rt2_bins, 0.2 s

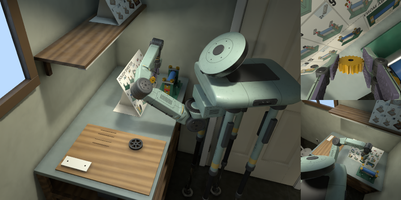R 420 -386 173, 10 -2 -100, -89 -46 -8, 42. Base. Camera 653 1026 1082, -13 -78 -61, -99 14 3

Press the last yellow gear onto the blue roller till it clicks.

0 99 105 133 129 123 101 186 128 128 128
